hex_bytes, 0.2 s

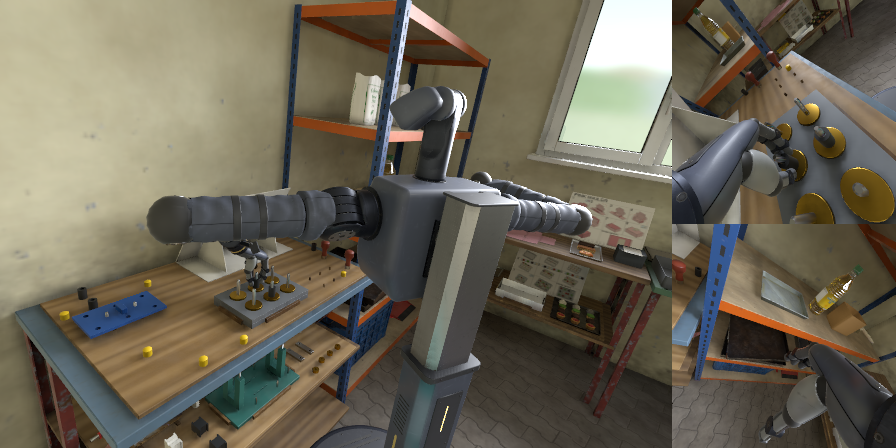R 486 403 1310, 0 100 0, -47 0 88, 96, tips 15 -12 123, 21 106 124, 4 106 125, -13 107 122, -28 104 102. L -189 561 974, 0 100 0, -60 1 -80, 18, tips 15 -30 124, 24 -62 126, 6 -62 126, -10 -43 56, -22 -42 51. Base. Camera 632, 4 33 94, 99 -12 0

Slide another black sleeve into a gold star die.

800800800800800800000800800800800800800800800800800800800800800800800800800800800800B9A7FE8328008027CB7FF7FF7C27FE80381181D800800800800800800
